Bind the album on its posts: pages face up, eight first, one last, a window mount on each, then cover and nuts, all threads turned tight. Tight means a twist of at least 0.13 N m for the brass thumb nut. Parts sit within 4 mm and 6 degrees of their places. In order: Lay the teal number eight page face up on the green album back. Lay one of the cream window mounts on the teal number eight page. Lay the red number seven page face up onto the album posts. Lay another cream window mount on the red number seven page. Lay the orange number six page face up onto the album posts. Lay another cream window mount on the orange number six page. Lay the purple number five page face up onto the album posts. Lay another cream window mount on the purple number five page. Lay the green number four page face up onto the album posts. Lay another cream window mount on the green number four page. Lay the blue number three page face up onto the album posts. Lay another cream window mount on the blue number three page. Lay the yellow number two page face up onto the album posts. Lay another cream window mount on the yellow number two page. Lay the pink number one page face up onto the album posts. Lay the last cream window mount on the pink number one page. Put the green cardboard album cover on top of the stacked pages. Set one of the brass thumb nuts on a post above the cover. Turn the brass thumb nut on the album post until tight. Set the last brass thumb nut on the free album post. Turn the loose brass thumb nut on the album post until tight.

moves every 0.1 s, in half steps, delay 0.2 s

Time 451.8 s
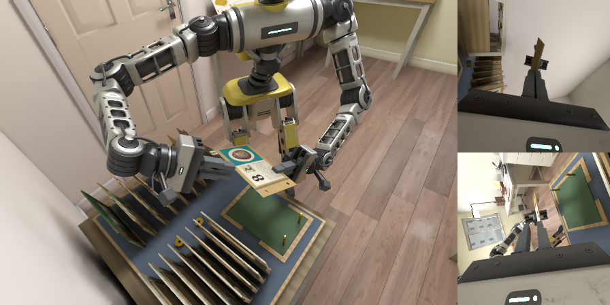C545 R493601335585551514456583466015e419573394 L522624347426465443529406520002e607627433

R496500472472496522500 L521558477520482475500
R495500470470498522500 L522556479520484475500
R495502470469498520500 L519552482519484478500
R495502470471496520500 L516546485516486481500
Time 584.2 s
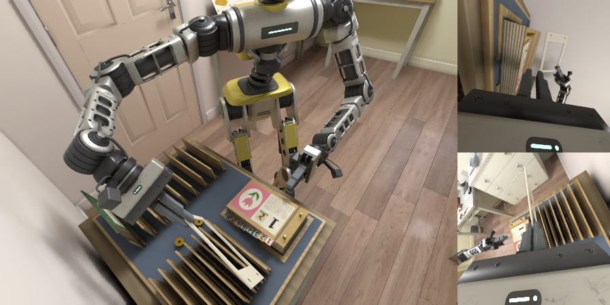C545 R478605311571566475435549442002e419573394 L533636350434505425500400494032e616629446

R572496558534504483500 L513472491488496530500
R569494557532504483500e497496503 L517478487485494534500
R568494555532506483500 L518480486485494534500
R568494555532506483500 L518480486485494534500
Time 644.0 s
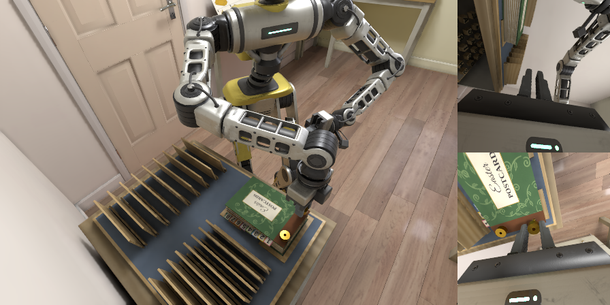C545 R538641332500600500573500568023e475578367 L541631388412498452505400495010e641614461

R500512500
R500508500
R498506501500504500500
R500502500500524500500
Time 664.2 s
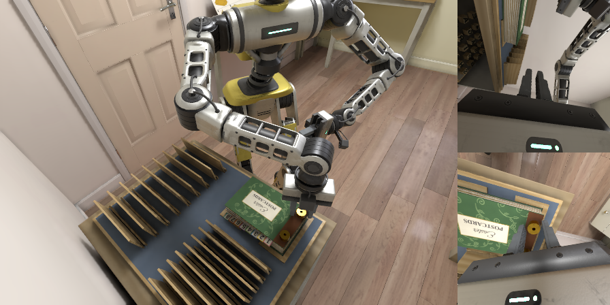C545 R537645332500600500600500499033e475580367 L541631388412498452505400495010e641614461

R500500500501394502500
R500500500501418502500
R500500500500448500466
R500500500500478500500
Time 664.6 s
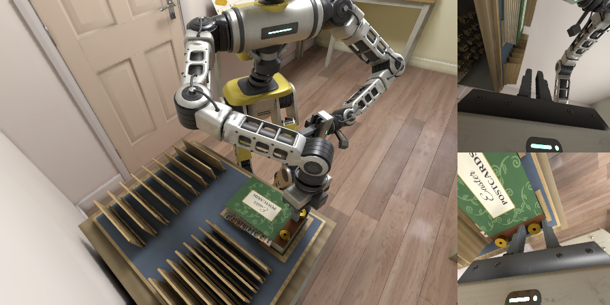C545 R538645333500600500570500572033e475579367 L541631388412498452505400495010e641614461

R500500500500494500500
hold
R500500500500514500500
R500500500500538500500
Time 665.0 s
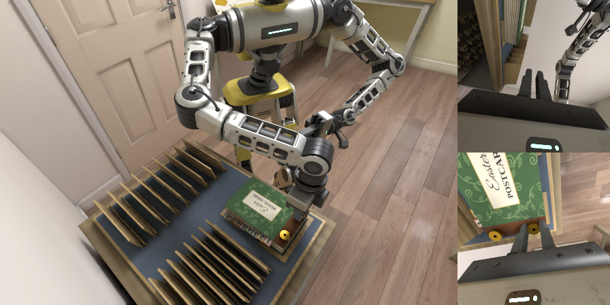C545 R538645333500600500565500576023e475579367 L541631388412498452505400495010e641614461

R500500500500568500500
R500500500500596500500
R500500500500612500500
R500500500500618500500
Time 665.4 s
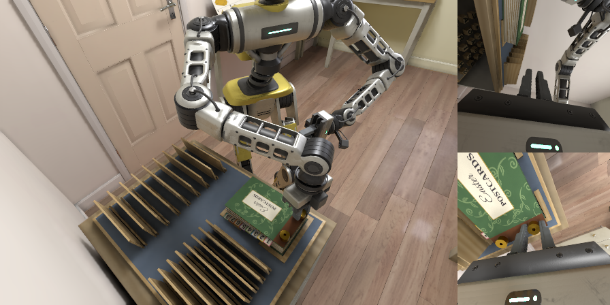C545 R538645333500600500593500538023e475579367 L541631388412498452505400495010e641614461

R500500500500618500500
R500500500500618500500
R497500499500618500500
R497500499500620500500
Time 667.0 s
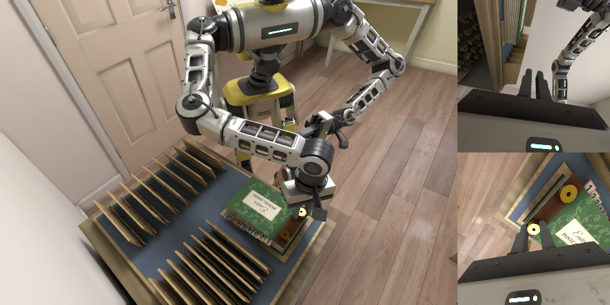C545 R538645332500600500400500501023e475585368 L541631388412498452505400495010e641614461

R498500501500618500500
R500500500500620500500
R500500500500620500500
R500500500500618500500
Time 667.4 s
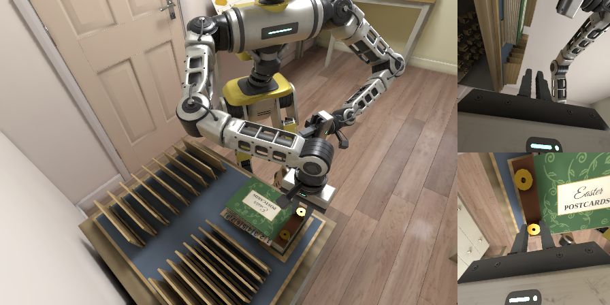C545 R538645333500600500438500578023e475587369 L541631388412498452505400495010e641614461

R500500500500604500500
R500500500500582500500
R500500500500552500500
R500500500500524500500
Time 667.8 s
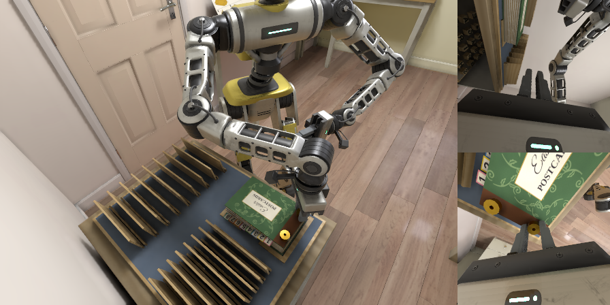C545 R538645333500600500509500600023e475589370 L541631388412498452505400495010e641614461

hold
hold
R500500500500500500510
hold
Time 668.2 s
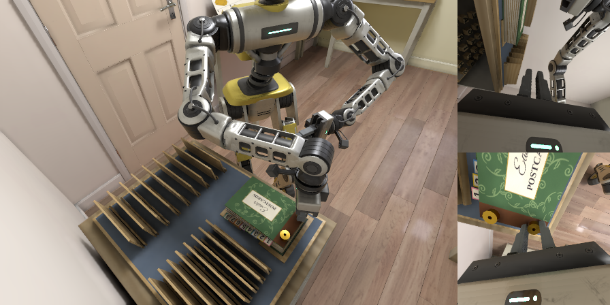C545 R538645333500600500519500598023e476590370 L541631388412498452505400495010e641614461

R500500500500494500500
R500500500500474500500
R500500500500450500500
R500500500500418500500
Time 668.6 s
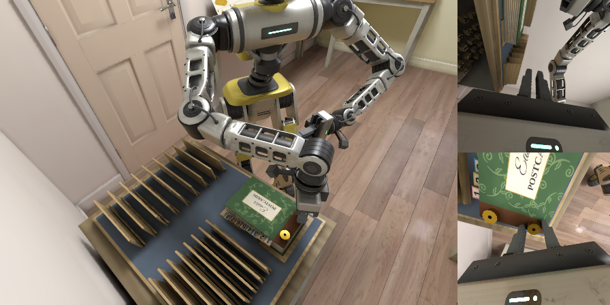C545 R538645333500600500511500599033e476589370 L541631388412498452505400495010e641614461

R500500500500394500500
R499500498500384500500
R500500500500382500500
R500500500500382500500
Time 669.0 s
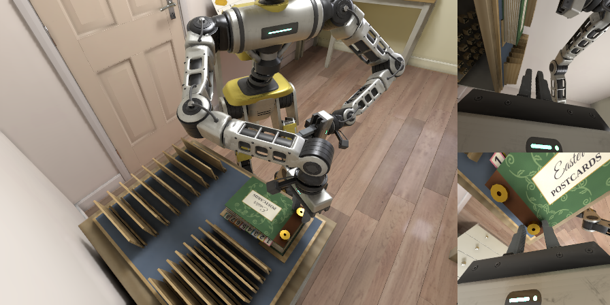C545 R538646333500600500443500582033e475587369 L541631388412498452505400495010e641614461

R500500500500382500500
R500498500500382500500
R500500500500380500500
R500500500500380500500
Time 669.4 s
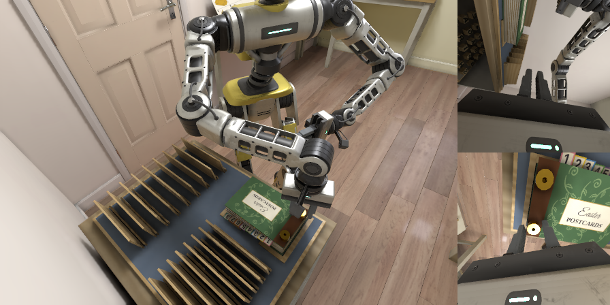C545 R538645333500600500400500508033e475585368 L541631388412498452505400495010e641614461

R500500500500382500500
R500500500500382500500
R500500500500382500500
R500500500500380500500
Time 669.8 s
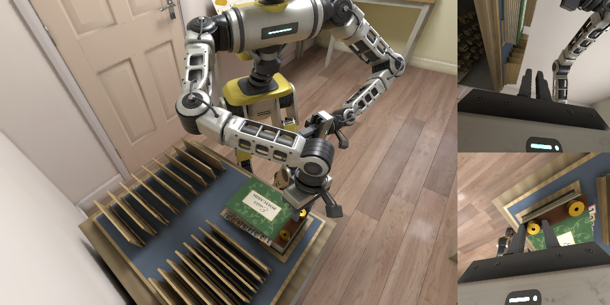C545 R538645333500600500431500428033e475583368 L541631388412498452505400495010e641614461

R500500500500380500500
R500500500500382500500
R500500500500382500500
R500500500500382500500
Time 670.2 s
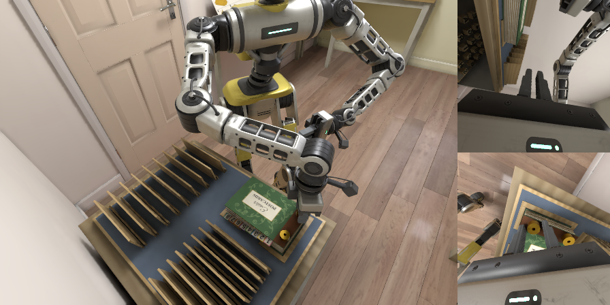C545 R538646333500600500512500401033e475582368 L541631388412498452505400495010e641614461

R500500500500382500500
R500500500500380500500
R500498500500380500500
R500500500500382500500
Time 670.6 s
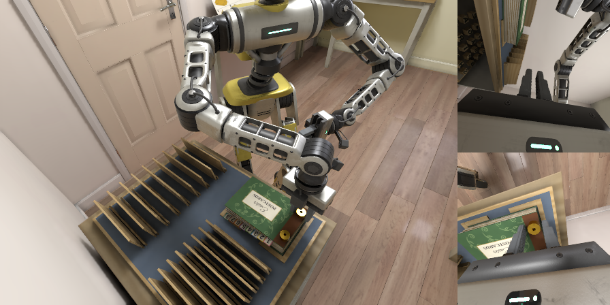C545 R538646333500600500585500447033e475581367 L541631388412498452505400495010e641614461

R499500498500382500500
R499500498501382502500
R500500500501386502500
R501500502500406500500
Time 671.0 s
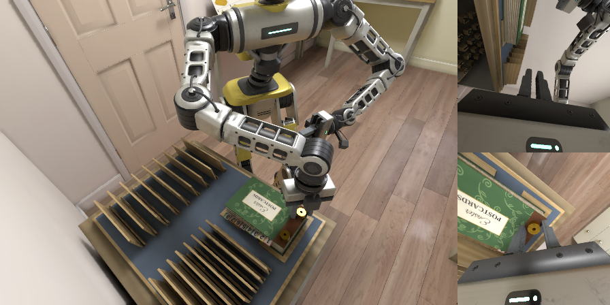C545 R537645332500600500595500531033e475579367 L541631388412498452505400495010e641614461

R500500500500432500466
R500500500500462500500
hold
R500500500
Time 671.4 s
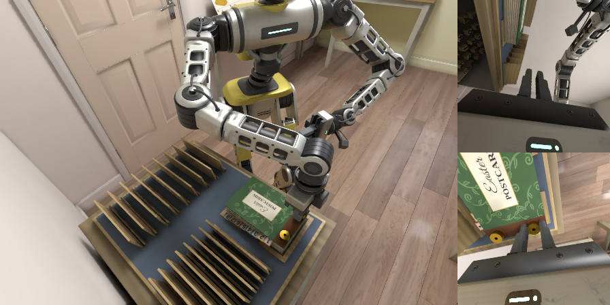C545 R538645333500600500566500575024e475579367 L541631388412498452505400495010e641614461

R500500500500504500500
R500500500500522500500
R500500500500546500500
R500500500500572500500
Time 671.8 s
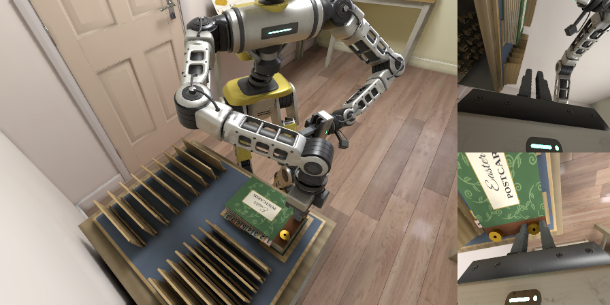C545 R538645333500600500570500571023e475579367 L541631388412498452505400495010e641614461

R500500500500594500500
R500500500500602500500
R500500500500604500500
R500500500500606500500
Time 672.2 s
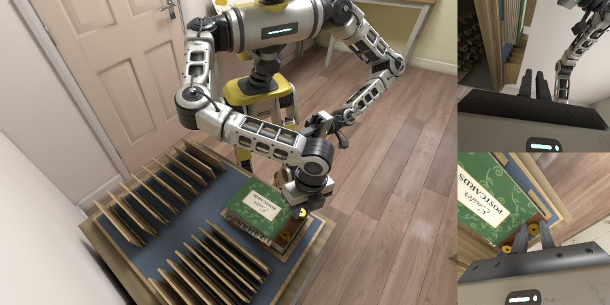C545 R538645333500600500599500515023e475580367 L541631388412498452505400495010e641614461

R500500500500606500500
R498500501500604500500
R497500499500600500500
R497500499500584500500
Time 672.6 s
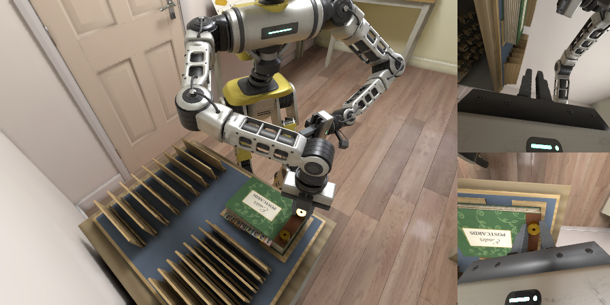C545 R538645333500600500575500434023e475581367 L541631388412498452505400495010e641614461

R498500501500560500500
R498500501500532500500
hold
R498500501500502500500
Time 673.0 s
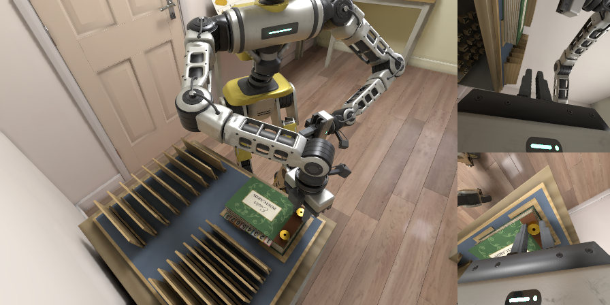C545 R538646333500600500546500411023e475581368 L541631388412498452505400495010e641614461

hold
hold
R498500501500520500500
R498500501500546500500
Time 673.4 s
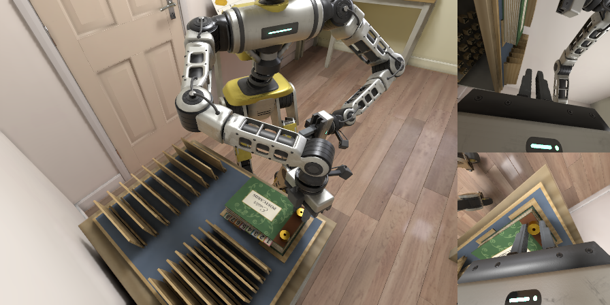C545 R538646333500600500545500411023e475581368 L541631388412498452505400495010e641614461

R498500501500572500500
R498500501500592500500
R498500501500604500500
R498500501500606500500
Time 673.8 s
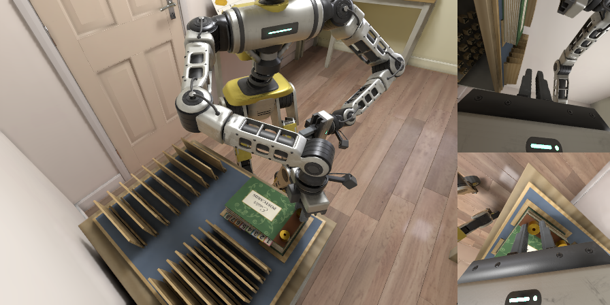C545 R538646332500600500497500400023e475582368 L541631388412498452505400495010e641614461

R498500501500608500500
R500500500500610500500
R500500500500610500500
R500500500500606500500
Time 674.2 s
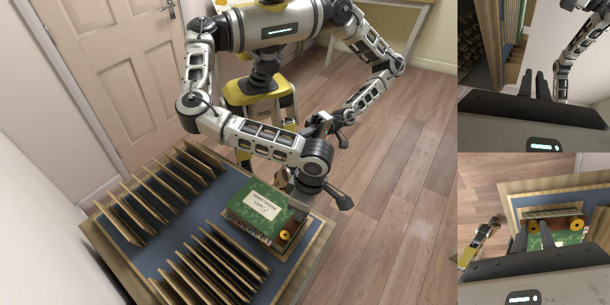C545 R538646333500600500428500430024e475584368 L541631388412498452505400495010e641614461

R500502500500590500500
R499502498500566500500
R499500498500538500500
hold
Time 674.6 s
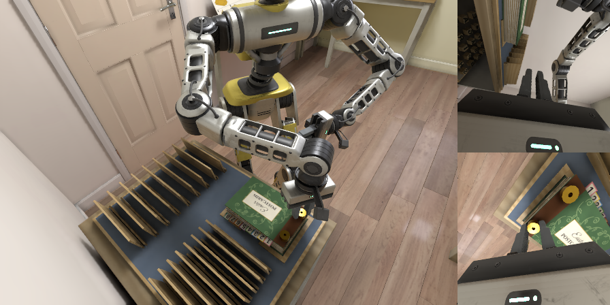C545 R538646333500600500401500484024e475585368 L541630388412498452505400495010e641614461

hold
R497500499500506500515
hold
R500500500
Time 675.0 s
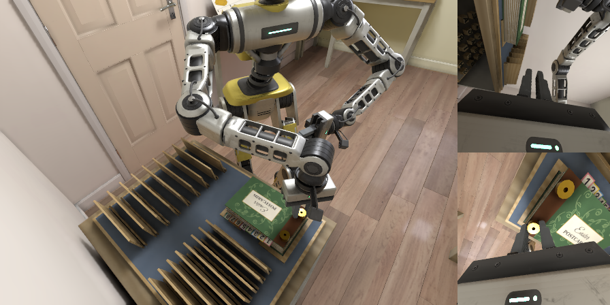C545 R538646332500600500401500489035e475585368 L541631388412498452505400495010e641614461

hold
hold
R500494500
R500486500
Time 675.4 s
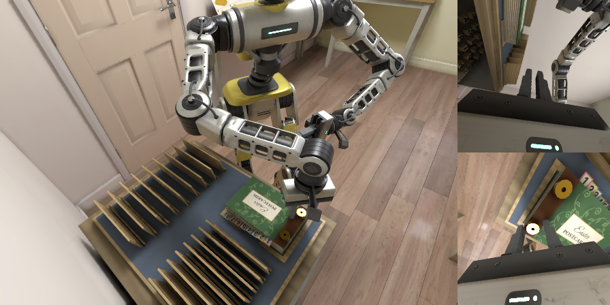C545 R537646332500600500400500491038e475585368 L541631388412498452505400495010e641614461

R500470500
R500456500
R498444501
R493438503
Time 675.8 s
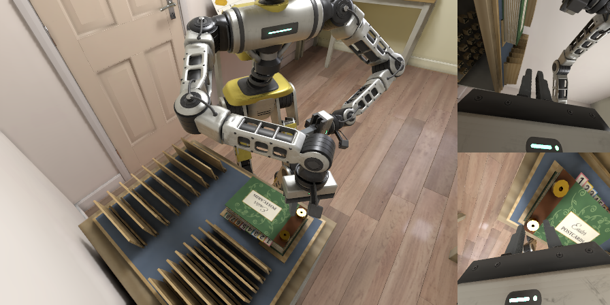C545 R537640332500600500400500491038e474582368 L541631388412498452505400495010e641614461

R477440507
R461442509
R445448513
R431452516
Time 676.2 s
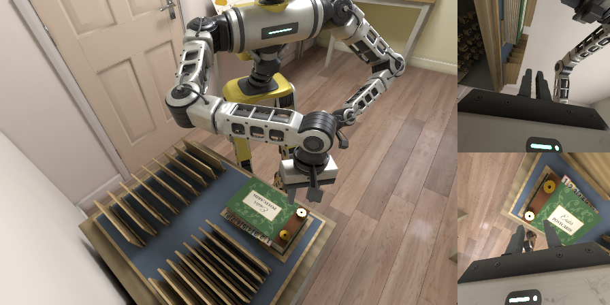C545 R533627334500600500400500491038e469577367 L541631388412498452505400495010e641614461

R424454519
R421454518
R431460516
R443468513
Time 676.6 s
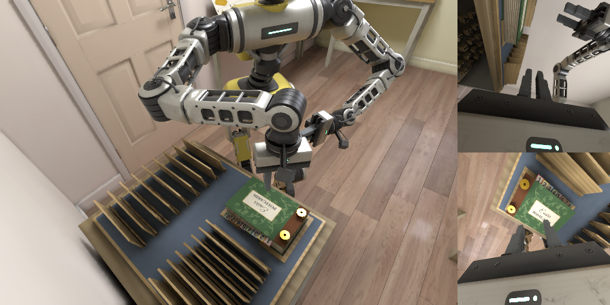C545 R517616337500600500400500491038e453573370 L541631388412498452505400495010e641614461

R461478509
R474486506
R488494502
hold
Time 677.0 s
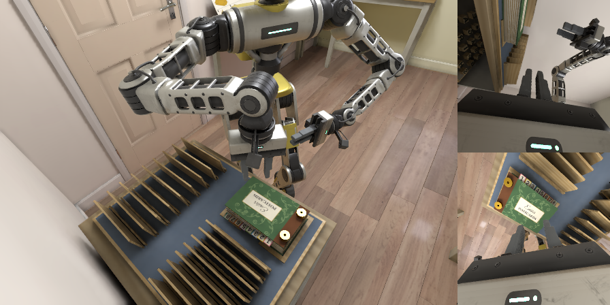C545 R507611339500600500400500491038e445571373 L541631388412498452505400495010e641614461

hold
hold
hold
hold
